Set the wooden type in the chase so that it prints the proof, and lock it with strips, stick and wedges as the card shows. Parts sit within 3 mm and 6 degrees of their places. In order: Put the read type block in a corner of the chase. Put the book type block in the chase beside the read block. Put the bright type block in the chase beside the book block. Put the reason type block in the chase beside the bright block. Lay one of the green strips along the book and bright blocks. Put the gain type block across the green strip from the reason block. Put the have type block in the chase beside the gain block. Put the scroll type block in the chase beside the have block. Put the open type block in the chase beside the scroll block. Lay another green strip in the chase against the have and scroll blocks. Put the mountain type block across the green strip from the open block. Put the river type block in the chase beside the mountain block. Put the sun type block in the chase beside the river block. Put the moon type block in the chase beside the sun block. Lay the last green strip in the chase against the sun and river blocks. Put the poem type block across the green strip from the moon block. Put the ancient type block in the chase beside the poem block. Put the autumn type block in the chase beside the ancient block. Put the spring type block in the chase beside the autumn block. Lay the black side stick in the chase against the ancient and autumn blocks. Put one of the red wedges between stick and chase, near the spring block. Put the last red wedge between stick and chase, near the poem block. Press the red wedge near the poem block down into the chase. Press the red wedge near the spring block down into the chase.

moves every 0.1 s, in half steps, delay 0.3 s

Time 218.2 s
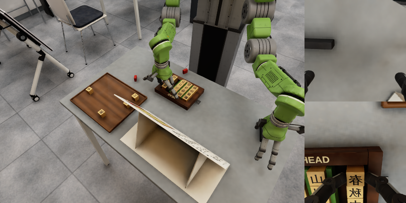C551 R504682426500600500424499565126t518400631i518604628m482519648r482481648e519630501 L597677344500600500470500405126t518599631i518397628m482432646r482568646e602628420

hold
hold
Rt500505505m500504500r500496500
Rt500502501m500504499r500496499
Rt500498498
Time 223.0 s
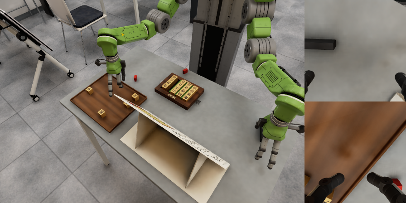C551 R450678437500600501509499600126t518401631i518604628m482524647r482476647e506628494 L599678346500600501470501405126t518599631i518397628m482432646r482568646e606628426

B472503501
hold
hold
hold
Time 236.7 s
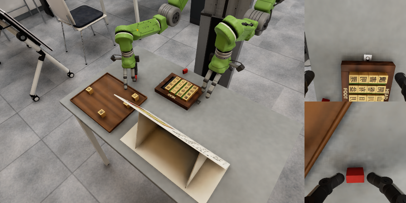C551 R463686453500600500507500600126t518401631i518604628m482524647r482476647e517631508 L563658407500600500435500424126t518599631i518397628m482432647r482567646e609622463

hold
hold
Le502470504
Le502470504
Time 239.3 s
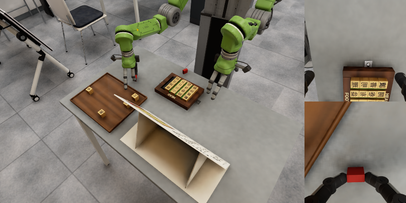C551 R463686453500600500507500600126t518400631i518604628m482519648r482481647e517631508 L567658405500600500435500424126t518599631i518397628m482432647r482567646e611621463

R502478500
R500458502
R502444502
R508446498500502500500
R520458494500508500500
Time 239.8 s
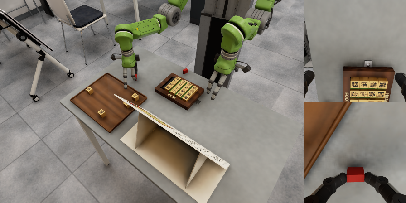C551 R464684453500600500507500600126t518400631i518604628m482519648r482481647e517631508 L566658405500600500435500424126t518599631i518397628m482432647r482567646e611621463

R538472485500518500500
R558488479500526500500
R575496470500534500500
R589500464500542498500
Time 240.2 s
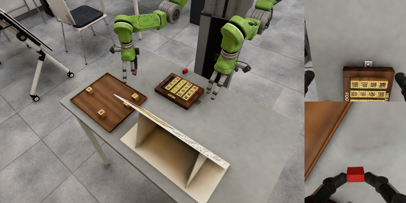C551 R465673452499600500509500600126t518400631i518604628m482519648r482481647e517627507 L567658405500600500435500424126t518599631i518397628m482432647r482567646e611621463

R595500462500544498500
R595504462500544500500
R585508466500540500500
R573508473500534498500
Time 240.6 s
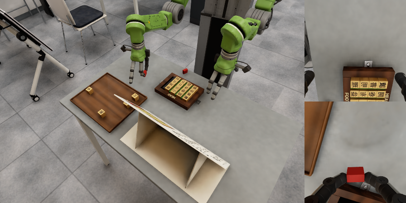C551 R480672446499600500534500594126t518400631i518604628m482519648r482481647e523629508 L567658405500600500435500424126t518599631i518397628m482432647r482567646e611621463

R554506479500524498500
R532504487500514498500
R514502496
hold
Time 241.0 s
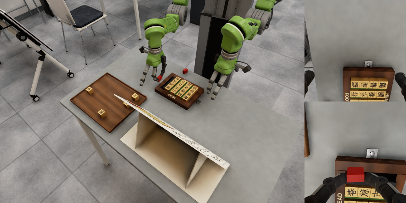C551 R500673438499600501562500579126t518400631i518604628m482519648r482481647e528632507 L567658405500600500435500424126t518599631i518397628m482432647r482567646e610621463

hold
R502498502
hold
R502506502498502500500
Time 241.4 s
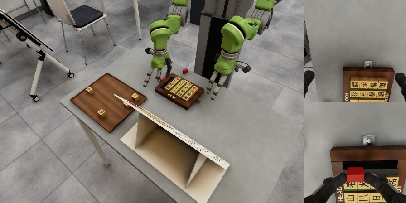C551 R503674437499600501565500576126t518400631i518604628m482519648r482481647e528632506 L567658405500600500435500424126t518599631i518397628m482432647r482567646e611621463

R500516502498502498500
R500522502500502498500
R500520502
R502514502498502500500
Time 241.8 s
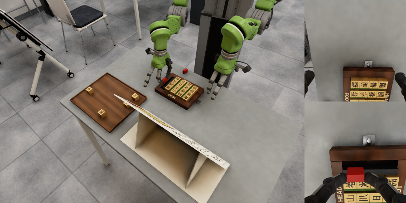C551 R503676437500600500565500576126t518400631i518604628m482519648r482481647e528633507 L567658405500600500435500424126t518599631i518397628m482432647r482567646e611621463

R504506498
R504504498
R504506500
R502510502
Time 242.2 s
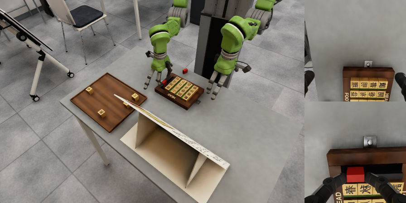C551 R503679436501600500566500575126t518400631i518604628m482519648r482481647e528635507 L567658405500600500435500424126t518599631i518397628m482432647r482567646e611621463

R500512502
R498510502
R500506502
R502504502m500494498r500505498
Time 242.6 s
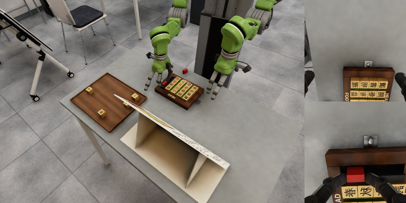C551 R504681436501600500566500575126t518400631i518604628m482519648r482481647e528636507 L567658405500600500435500424126t518599631i518397628m482432647r482567646e611621463

R502502502r500507497
Rr500508497
hold
hold
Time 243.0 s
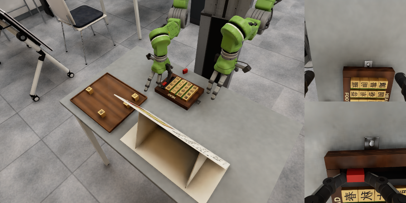C551 R503682436501600500566500575126t518400631i518604628m482519648r482481647e528636507 L567658405500600500435500424126t518599631i518397628m482432647r482567646e611621463

Rt500505504m500505500r500497499
Rt500501501
Rt500499500
Rt500498498m500505500r500495500
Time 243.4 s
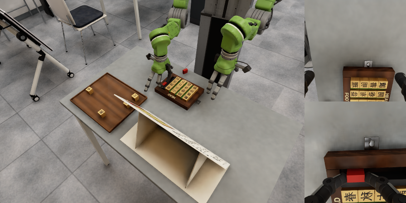C551 R503682436501600499566500575126t518401632i518604628m482520647r482481647e528636508 L567658405500600500435500424126t518599631i518397628m482432647r482567646e611621463

Rt500497497r500497500
Rt500496496m500504501r500498501
Rt500499499m500502501
Rt500501501m500499501
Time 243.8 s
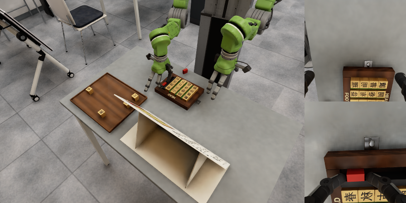C551 R503682436501600499566500575126t518401632i518604628m482523647r482477646e528636508 L567658405500600500435500424126t518599631i518397628m482432647r482567646e611621463

Rt500501501m500497501
Rt500501501m500496501
Rm500495500
Rt500499500m500495499
hold
R500492500t500498499m500500499
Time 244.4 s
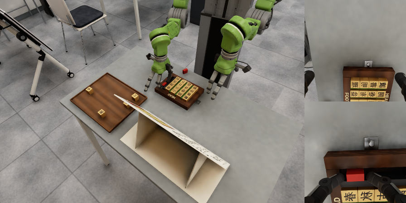C551 R503682436501600499566500575126t518399630i518604628m482523649r482476647e528636508 L567658405500600500435500424126t518599631i518397628m482432647r482567646e611621463

R502482502t500498498m500503499
R504470504t500498498
R508462510500502500500t500498498m500504500
R522468522500508500500
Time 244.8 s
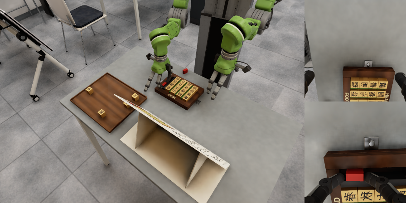C551 R503681436501600499566500575126t518398630i518604628m482520647r482476647e528636507 L567658405500600500435500424126t518599631i518397628m482432647r482567646e611621463

R541478535502512500500m500502500
R559488551502518500500
R571496563500522500500t500501500
R577504568500524500500
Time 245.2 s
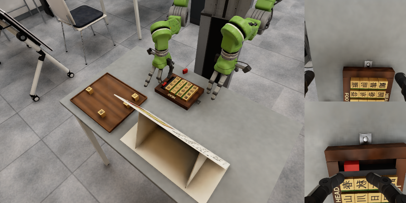C551 R506675438500600499568500573126t518396628i518604628m482523647r482476647e529634509 L567658405500600500435500424126t518599631i518397628m482432647r482567646e611621463

R579508570502524500500t500501501
R571512563502522498500t500502502
R561516555502520498500
R545514539502514498500t500501500
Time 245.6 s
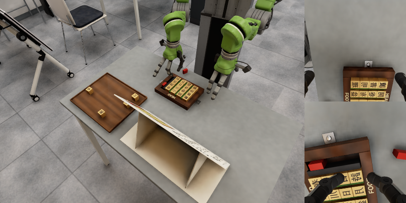C551 R520674450499600499578501562126t518397628i518604628m482525647r482476647e534636523 L567658405500600500435500424126t518599631i518397628m482432647r482567646e611621463

R529508525502508498500
R512504512t500499500
R504502504t500502501
Rt500501501
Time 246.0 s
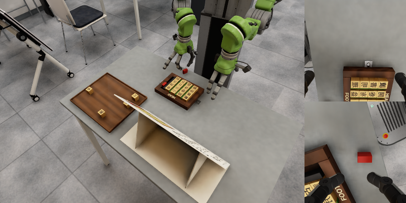C551 R533677462499600499587501550126t518398629i518604628m482525647r482476647e535638536 L567658405500600500435500424126t518599631i518397628m482432647r482567646e610621463

Rt500499499
R500502504t500500499
R500510512t500500501
R500518520500498500500t500501500
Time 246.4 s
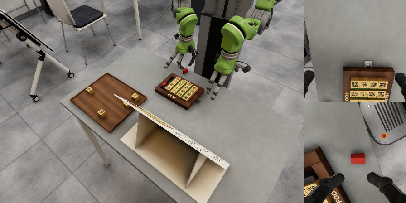C551 R534677463500600500587500549126t518399630i518604628m482525647r482476647e535638536 L567658405500600500435500424126t518599631i518397628m482432647r482567646e610621463

R500530516t500501500
R500538508t500498498
R500532502t500501501
R500522502t500503503
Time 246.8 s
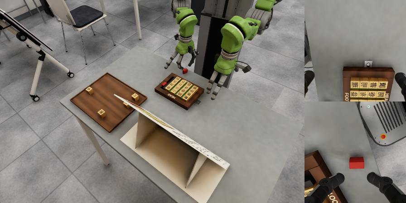C551 R534680465500600500587500550126t518399630i518604628m482525647r482476647e535639540 L567658405500600500435500424126t518599631i518397628m482432647r482567646e610621463

Rt500501501
Rt500500501
hold
Rt500498498
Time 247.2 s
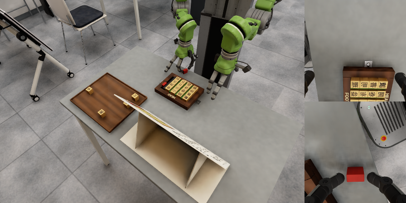C551 R534686466500600500587500550126t518400631i518604628m482525647r482476647e535641541 L567658405500600500435500424126t518599631i518397628m482432647r482567646e610621463

Rt500501500m500495500r500505500
Rt500497497
Rt500499499m500495500r500505500
Rt500499500m500495500r500505500
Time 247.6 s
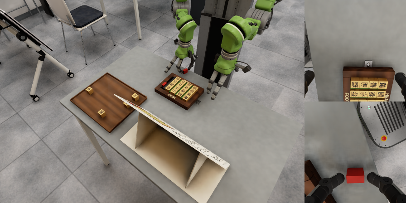C551 R534686466500600500587500550126t518399630i518604628m482525647r482476647e535641541 L567658405500600500435500424126t518599631i518397628m482432647r482567646e610621463

Rt500499500m500494499r500505499
Rt500499499m500494499r500506499
Rm500493498r500507498
Rm500492498r500508498
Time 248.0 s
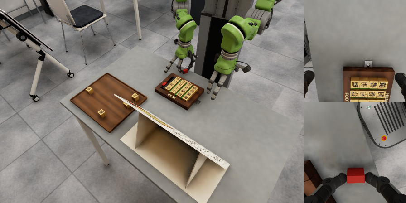C551 R534686466500600500587500550126t518397629i518604628m482520647r482481647e535641541 L567658405500600500435500424126t518599631i518397628m482432647r482567646e610621463

hold
hold
R502490502
R502478502
R500460502
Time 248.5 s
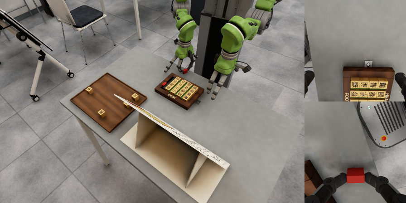C551 R534686466500600500587500550126t518396628i518604628m482519647r482481647e535641541 L567658405500600500435500424126t518599631i518397628m482432647r482567646e610621463

R498446500
R492446494500496500500
R482456484500490500500
R457476465500482502500
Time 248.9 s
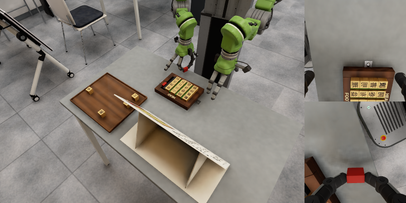C551 R534680466500600500587500550126t518396628i518604628m482519648r482481647e535639539 L567658405500600500435500424126t518599631i518397628m482432647r482567646e610621463

R435494447502472502500
R423504438502466500500
R423508436500468500500
R439506451498474502500
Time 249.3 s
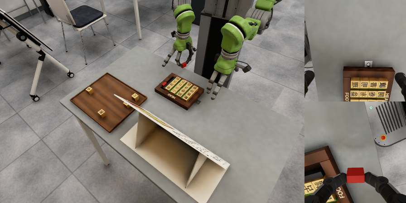C551 R527673460500600500581500558126t518396628i518604628m482519648r482481647e536635530 L567658405500600500435500424126t518599631i518397628m482432647r482567646e610621463

R463504471498484502500
R484500488498492502500
hold
hold
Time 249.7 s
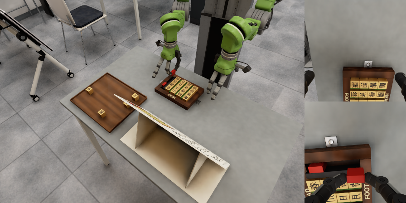C551 R513674448501600501567499574126t518396628i518604628m482519648r482481647e533634518 L566658404500600500435500424126t518599631i518397628m482432647r482567646e610621463

hold
R500512500
R502522500498502500500
R502524502
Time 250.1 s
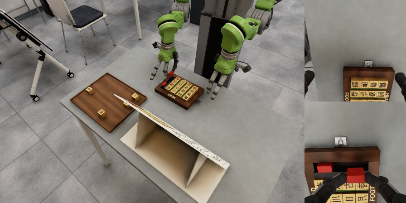C551 R512674448500600501565500576126t518396628i518604628m482519648r482481647e533634518 L567658405500600500435500424126t518599631i518397628m482432647r482567646e611621463

R502518502498500500500
R504510500
R504504498
R504504500
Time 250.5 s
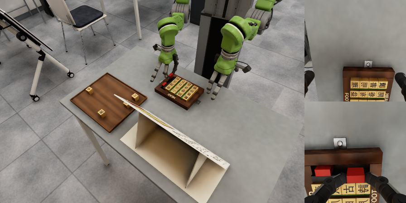C551 R512678447500600500566500575126t518396628i518604628m482519648r482481647e533636519 L567658405500600500435500424126t518599631i518397628m482432647r482567646e610621463

R502508500
R500510502
R500512502
R500510502
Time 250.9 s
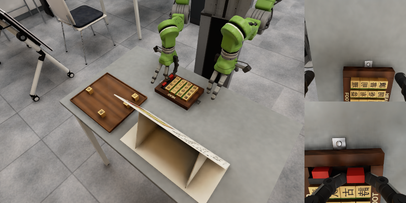C551 R512680447500600500566500575126t518396628i518604628m482519648r482481647e533637519 L567658405500600500435500424126t518599631i518397628m482432647r482567646e610621463

R500506502
hold
hold
hold
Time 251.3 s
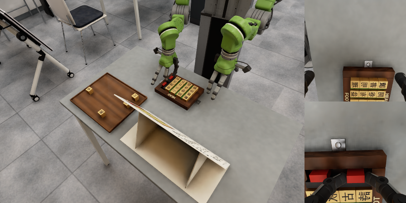C551 R512683447500600500566500575126t518396628i518604628m482519648r482481647e533638519 L567658405500600500435500424126t518599631i518397628m482432647r482567646e610621463

Rt500503503m500505500r500496500
Rt500500501r500496499
hold
Rt500498498m500503500r500495500
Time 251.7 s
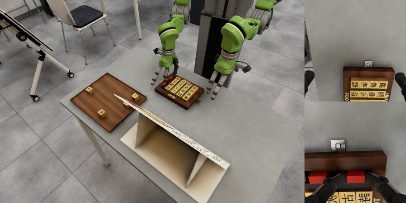C551 R512683447500600500566500575126t518396628i518604628m482519648r482481647e533638519 L567658405500600500435500424126t518599631i518397628m482432647r482567646e610621463

Rm500501500r500497501
Rm500499500r500499501
hold
Rt500501500
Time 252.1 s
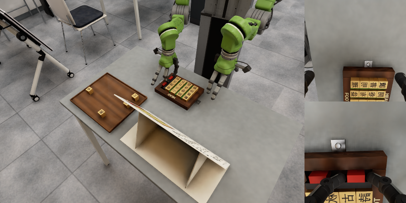C551 R512683447500600499566501575126t518397628i518604628m482524648r482477647e533638519 L567658405500600500435500424126t518599631i518397628m482432647r482567646e610621463

hold
Rt500501501
Rt500502502
hold
R500498502t500503502
R500490502
R502480502
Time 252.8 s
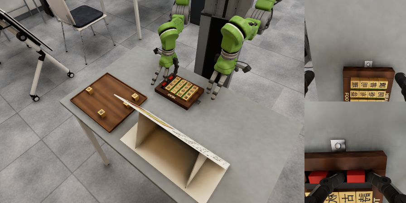C551 R512683447500600500566500575126t518398629i518604628m482523648r482476648e533638519 L567658405500600500435500424126t518599631i518397628m482432647r482567646e610621463

R502478502
R502482502t500499499m500501499r500499499
R500490502
hold
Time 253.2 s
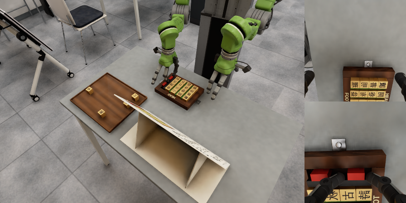C551 R512680447500600499566501575126t518400631i518604628m482523648r482476648e533637519 L567658405500600500435500424126t518599631i518397628m482432647r482567646e610621463

Rt500501501m500501500
Rt500501501
Rt500516512m500491500r500508500
Rt500504503m500491501r500509501
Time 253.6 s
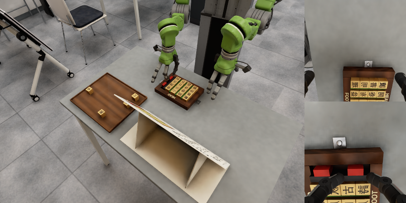C551 R512678447500600499566500575126t518400630i518604628m482524647r482475647e533636519 L567658405500600500435500424126t518599631i518397628m482432647r482567646e610621463

Rt500497497m500491501r500509501
Rm500490499r500510500
Rt500494495m500492499r500509499
Rt500500499
Rt500501501
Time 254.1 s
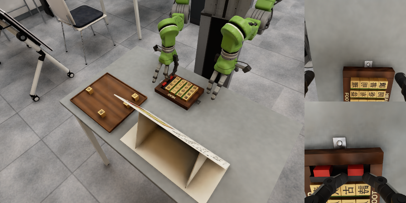C551 R512678447500600500566500575126t518403633i518604628m482516648r482484648e533636519 L567658405500600500435500424126t518599631i518397628m482432647r482567646e610621463

hold
Rm500499500r500501500
hold
Rt500498499
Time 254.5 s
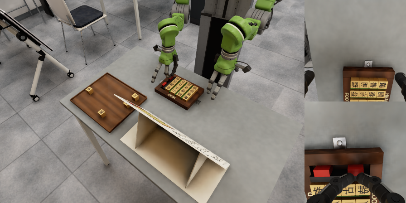C551 R512678447500600500566500575126t518401631i518604628m482509647r482491647e533636519 L567658405500600500435500424126t518599631i518397628m482432647r482567646e610621463

hold
Rt500498499
R502500502t500497498
R502506502
R500514502t500499499
R500516502
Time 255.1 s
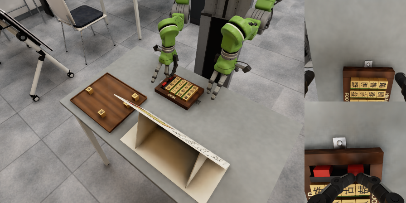C551 R512678447500600500566500575126t518399630i518604628m482508647r482492647e533636519 L567658405500600500435500424126t518599631i518397628m482432647r482567646e610621463

R500518502
R500520504502500500500m500501501
R500520504m500501502r500499501
R500520502r500498502
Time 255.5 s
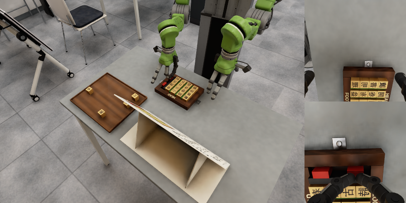C551 R512680447500600499566501575126t518397629i518604628m482508646r482492646e533637519 L567658405500600500435500424126t518599631i518397628m482432647r482567646e610621463

R500518502m500499502r500497503
R500512502m500497502
R500502502
R500496502
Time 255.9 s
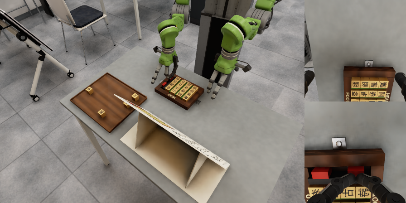C551 R512680447500600498566501576126t518397629i518604628m482508646r482493646e533637519 L567658405500600500435499424126t518599631i518397628m482432647r482567646e610621463

R498490500m500501499r500499499
R490490490m500503498r500500498
R480492478m500502499r500501498
R469496467
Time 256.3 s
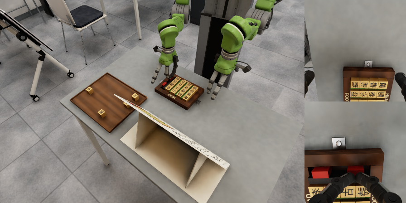C551 R512679447500600500566500575126t518397629i518604628m482506648r482491648e533637518 L567658405500600500435500424126t518599631i518397628m482432647r482567646e610621463

R463498459
R469500465
R480500476
R492506490
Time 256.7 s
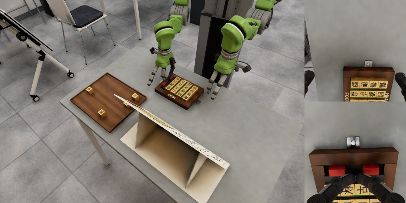C551 R506678440500600500566500575126t518397629i518604628m482509646r482492646e530635510 L567658405500600500435500424126t518599631i518397628m482432647r482567646e610621463

R500512498
R502514502
R500516504
R500520504m500500501r500500501
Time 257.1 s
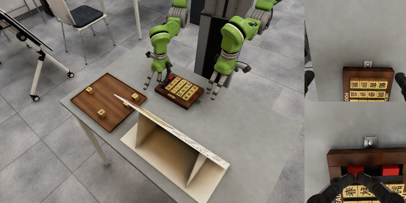C551 R503680436500600500566500575126t518397629i518604628m482508646r482492646e528635507 L567658405500600500435500424126t518599631i518397628m482432647r482567646e611621463

R500520502m500501502r500501502
R502520502m500499502r500502502
R502518502m500497502r500502502
R502512504m500495501r500500502
